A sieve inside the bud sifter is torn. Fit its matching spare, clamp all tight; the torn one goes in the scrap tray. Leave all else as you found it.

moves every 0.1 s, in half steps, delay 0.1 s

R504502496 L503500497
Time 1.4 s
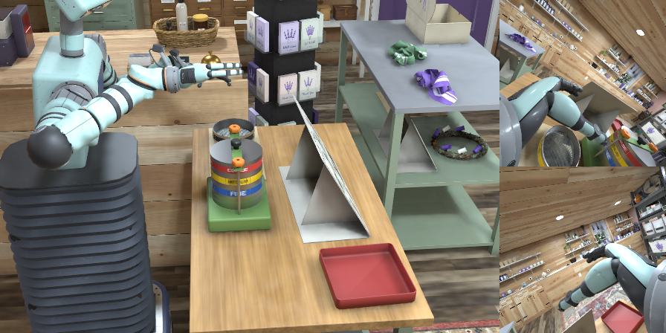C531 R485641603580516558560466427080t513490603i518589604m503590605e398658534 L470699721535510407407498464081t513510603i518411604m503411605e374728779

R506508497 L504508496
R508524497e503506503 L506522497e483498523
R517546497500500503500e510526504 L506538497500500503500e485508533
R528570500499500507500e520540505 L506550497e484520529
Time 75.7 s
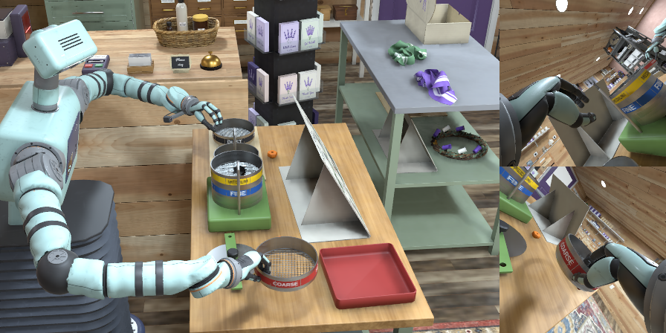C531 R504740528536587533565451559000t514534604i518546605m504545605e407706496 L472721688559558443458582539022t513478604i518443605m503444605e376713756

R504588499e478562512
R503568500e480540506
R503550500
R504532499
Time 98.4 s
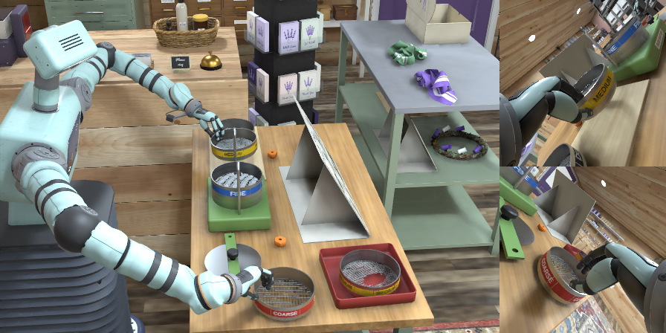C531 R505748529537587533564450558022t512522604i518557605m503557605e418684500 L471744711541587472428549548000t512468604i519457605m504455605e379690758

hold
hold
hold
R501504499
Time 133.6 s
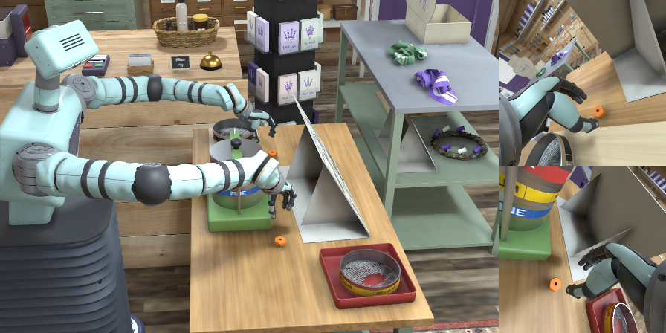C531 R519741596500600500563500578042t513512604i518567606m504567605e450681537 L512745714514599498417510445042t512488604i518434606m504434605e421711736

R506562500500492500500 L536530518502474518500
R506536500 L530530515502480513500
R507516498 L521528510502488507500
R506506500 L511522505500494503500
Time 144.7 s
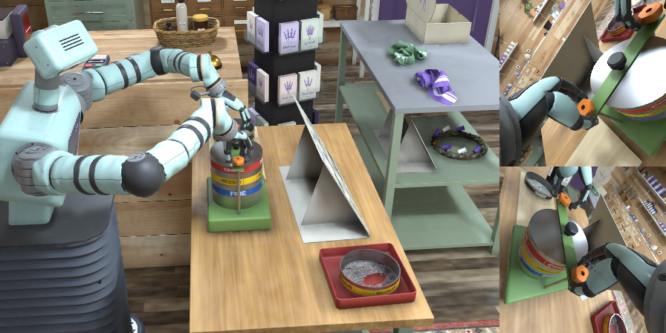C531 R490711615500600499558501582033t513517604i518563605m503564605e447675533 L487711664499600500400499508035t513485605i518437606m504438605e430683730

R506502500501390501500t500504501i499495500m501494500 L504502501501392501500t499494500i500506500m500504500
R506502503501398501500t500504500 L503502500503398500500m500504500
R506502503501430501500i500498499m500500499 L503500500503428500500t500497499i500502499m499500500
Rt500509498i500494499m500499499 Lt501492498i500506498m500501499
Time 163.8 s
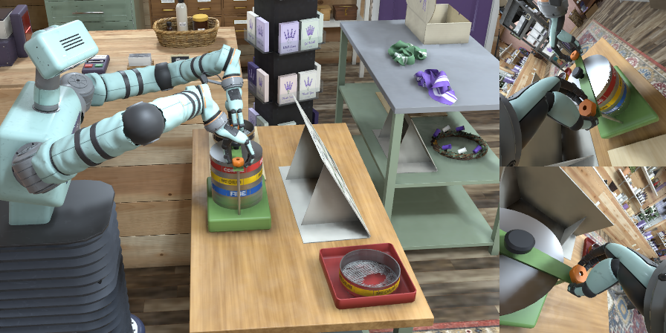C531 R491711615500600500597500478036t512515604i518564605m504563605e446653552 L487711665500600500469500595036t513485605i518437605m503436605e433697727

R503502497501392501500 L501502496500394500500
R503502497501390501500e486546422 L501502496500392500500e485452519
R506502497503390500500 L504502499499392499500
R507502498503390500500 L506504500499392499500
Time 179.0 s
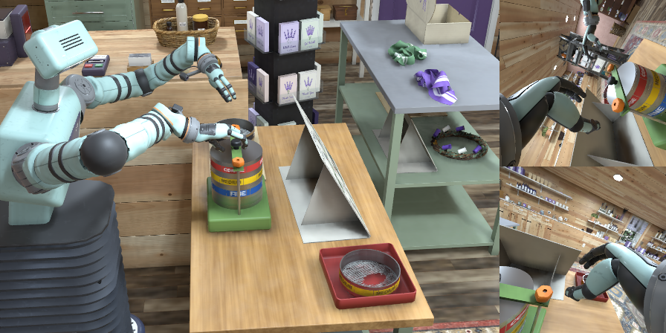C531 R488692602548579539588459476050t512508604i518570605m503571605e431653522 L483692677553579468477549584050t512491605i518429605m504429606e411709745

R500494486511500486500 L500496511491500486500
R503498491 L503500506494500492500
R504502499501500499500
L504502501
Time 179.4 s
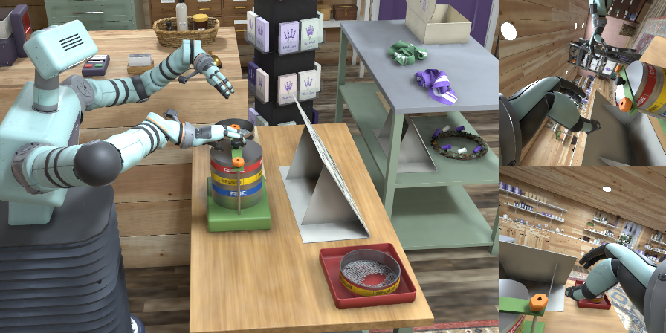C531 R488690600554571545584453473050t512508604i518570605m503571605e429657517 L482690679561571464483557581050t512491605i518429605m504429606e407716745

hold
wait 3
L506502503
hold
hold
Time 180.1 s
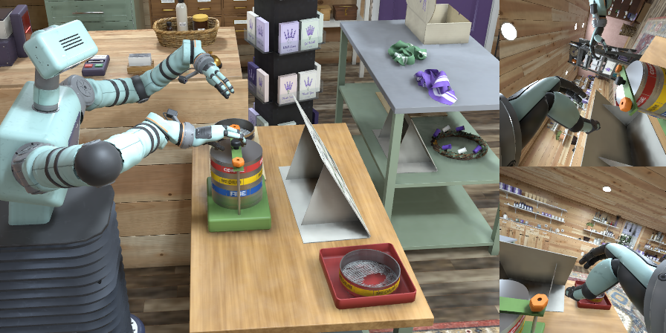C531 R488690600555571545584453473050t512508604i518570605m503571605e429657517 L482690680561571464483556581050t512491605i518429605m504429606e407716745

hold
hold
hold
hold
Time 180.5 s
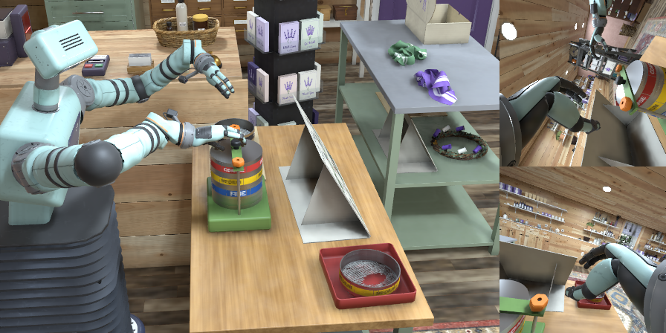C531 R488690600555571545584453473050t512508604i518570605m503571605e429657517 L482690680561571464483557581050t512491605i518429605m504429606e407716745

hold
hold
hold
hold
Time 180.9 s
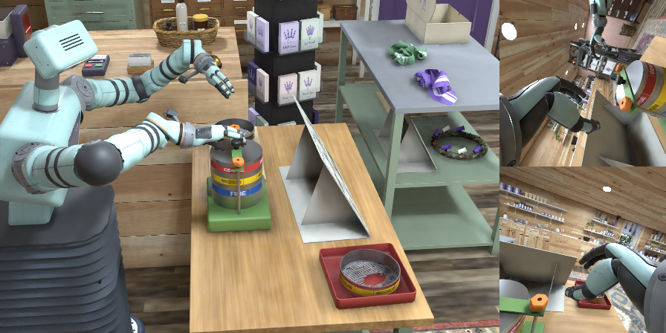C531 R488690600555571545584453473050t512508604i518570605m503571605e429657517 L482690680561571464483557581050t512491605i518429605m504429606e407716745

done
